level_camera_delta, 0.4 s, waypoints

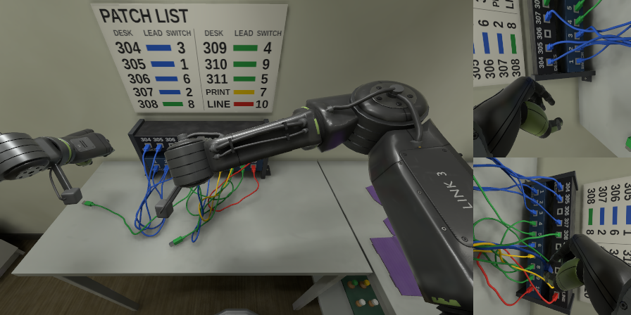R -66 348 356, 45 77 46, -71 0 70, 3, tips 15 33 124, 16 56 126, 7 45 63, -10 42 56, -22 42 51. L -409 347 386, -55 71 44, -62 1 -78, 16, tips 15 -25 124, 15 -69 125, 6 -43 74, -10 -40 66, -22 -39 59. Base. Head 0 42. Camera 1352, 0 67 75, 100 0 0

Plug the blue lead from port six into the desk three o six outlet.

R406491525504450497497t502518494i503482493m500499500r500501499l500500500 L500500500500500500499t500500500i500500500m500500500r500500500l500500500 B500500500
